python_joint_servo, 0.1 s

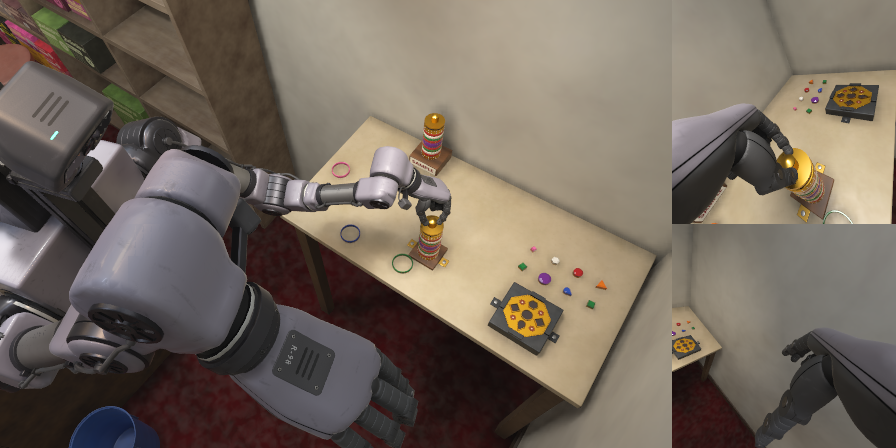R joints 118 -12 34 -2 -115 11, 602 -143 765, 0 0 -100, 100 0 0, 96, tips 15 -12 123, 26 105 124, 5 106 125, -16 106 122, -40 102 103. L joints 25 20 94 9 -83 36, 598 415 178, 9 -18 -98, -84 -55 2, 9, tips 14 -28 124, 21 -59 126, 5 -44 67, -12 -41 59, -27 -39 54. Torso joints 508. Base. Camera 674 -231 1222, -25 46 -85, 94 34 -9
right.servo_j([2.065, -0.206, 0.588, -0.034, -2.011, 0.189])
right.gripper.move(0.096)
right.move_thumb(0.015, -0.012, 0.123)
right.move_index(0.026, 0.105, 0.124)
right.move_middle(0.005, 0.106, 0.125)
right.move_ring(-0.016, 0.106, 0.122)
right.move_little(-0.040, 0.102, 0.103)
left.servo_j([0.440, 0.352, 1.645, 0.160, -1.457, 0.633])
left.gripper.move(0.009)
left.move_thumb(0.014, -0.028, 0.124)
left.move_index(0.021, -0.059, 0.126)
left.move_middle(0.005, -0.044, 0.067)
left.move_ring(-0.012, -0.041, 0.059)
left.move_little(-0.027, -0.039, 0.054)
torso.move(0.508)
base.move(0.000, 0.000, 0.000)

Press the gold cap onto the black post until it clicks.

right.servo_j([2.064, -0.206, 0.591, -0.034, -2.012, 0.189])
left.servo_j([0.441, 0.354, 1.646, 0.161, -1.459, 0.633])
left.gripper.move(0.000)
left.move_thumb(0.015, -0.031, 0.124)
left.move_index(0.021, -0.055, 0.125)
left.move_middle(0.005, -0.044, 0.069)
left.move_ring(-0.012, -0.041, 0.062)
left.move_little(-0.028, -0.038, 0.055)
